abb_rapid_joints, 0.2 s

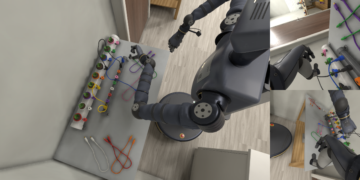R joints 50 89 -91 126 94 -28 -49, 308 -280 140, 0 0 -100, 34 94 0, 12, tips 18 28 107, 18 66 108, 6 44 74, -10 41 66, -21 39 60. L joints 53 13 -89 90 -17 -50 7, 589 -96 184, 90 15 -41, -17 99 0, 11, tips 17 -29 107, 17 -65 108, 6 -44 74, -10 -40 66, -22 -39 59. Torso joints 782. Base. Camera 251 413 1106, 19 -28 -94, -90 -42 -5
T_ROB_R: MoveAbsJ [50.2,88.8,-91.2,126.2,94.2,-27.9,-49.0], vmax, fine, tool0;
T_ROB_R: g_MoveTo 11.6;
T_ROB_R: Set_thumb [17.8,28.1,106.7];
T_ROB_R: Set_index [17.9,65.5,108.2];
T_ROB_R: Set_middle [5.9,43.8,74.3];
T_ROB_R: Set_ring [-9.8,40.6,66.0];
T_ROB_R: Set_little [-21.4,38.7,59.6];
T_ROB_L: MoveAbsJ [52.8,12.6,-88.8,90.2,-16.8,-49.8,7.4], vmax, fine, tool0;
T_ROB_L: g_MoveTo 10.7;
T_ROB_L: Set_thumb [17.2,-28.8,106.6];
T_ROB_L: Set_index [17.3,-65.4,108.1];
T_ROB_L: Set_middle [6.5,-43.6,74.0];
T_ROB_L: Set_ring [-10.0,-40.1,65.9];
T_ROB_L: Set_little [-21.6,-38.7,59.3];
Set_torso [781.9];
Set_base [0.0,0.0,0.0];

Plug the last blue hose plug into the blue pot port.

T_ROB_R: MoveAbsJ [50.2,88.8,-91.2,126.1,94.1,-27.9,-49.0], vmax, fine, tool0;
T_ROB_R: g_MoveTo 11.4;
T_ROB_R: Set_thumb [17.8,27.9,106.7];
T_ROB_R: Set_index [17.9,65.6,108.1];
T_ROB_R: Set_middle [5.8,43.8,74.5];
T_ROB_R: Set_ring [-9.9,40.8,65.5];
T_ROB_R: Set_little [-21.2,38.7,59.6];
T_ROB_L: MoveAbsJ [55.9,21.5,-89.5,99.5,-3.6,-45.5,3.7], vmax, fine, tool0;
T_ROB_L: g_MoveTo 10.9;
T_ROB_L: Set_thumb [17.2,-28.6,106.7];
T_ROB_L: Set_index [17.3,-64.9,108.0];
T_ROB_L: Set_middle [6.5,-43.6,74.1];
T_ROB_L: Set_ring [-10.1,-40.6,66.0];
T_ROB_L: Set_little [-21.0,-38.9,58.9];
